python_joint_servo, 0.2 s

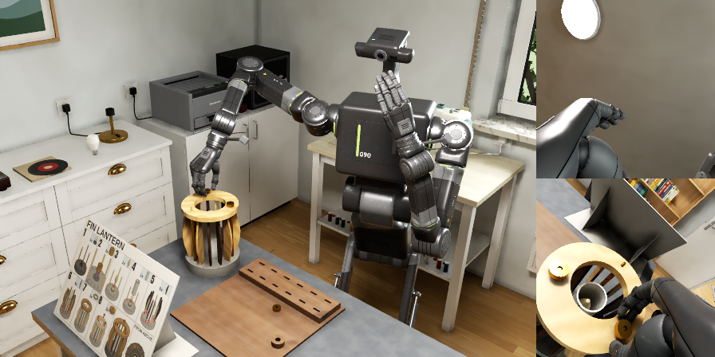R joints 48 118 -60 126 76 -42 41, 304 -495 1078, -1 0 -100, 97 -26 -1, 32, tips 15 23 124, 24 71 126, 6 70 126, -10 40 66, -21 39 59. L joints 29 -2 -18 136 -61 25 -167, 219 38 1454, -59 -62 52, -64 -4 -76, 96, tips 15 12 123, 21 -106 124, 4 -106 125, -13 -107 122, -28 -104 102. Torso joints 381. Base. Camera 1668 295 1885, -83 -35 -44, -39 92 0
right.servo_j([0.838, 2.056, -1.045, 2.207, 1.321, -0.736, 0.713])
right.gripper.move(0.032)
right.move_thumb(0.015, 0.023, 0.124)
right.move_index(0.024, 0.071, 0.126)
right.move_middle(0.006, 0.070, 0.126)
right.move_ring(-0.010, 0.040, 0.066)
right.move_little(-0.021, 0.039, 0.059)
left.servo_j([0.499, -0.035, -0.306, 2.370, -1.059, 0.436, -2.918])
left.gripper.move(0.096)
left.move_thumb(0.015, 0.012, 0.123)
left.move_index(0.021, -0.106, 0.124)
left.move_middle(0.004, -0.106, 0.125)
left.move_ring(-0.013, -0.107, 0.122)
left.move_little(-0.028, -0.104, 0.102)
torso.move(0.381)
base.move(0.000, 0.000, 0.000)

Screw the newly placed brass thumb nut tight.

right.servo_j([0.863, 2.061, -1.087, 2.106, 1.693, -0.640, 0.103])
right.move_middle(0.006, 0.071, 0.125)
left.servo_j([0.499, -0.035, -0.307, 2.370, -1.059, 0.435, -2.918])
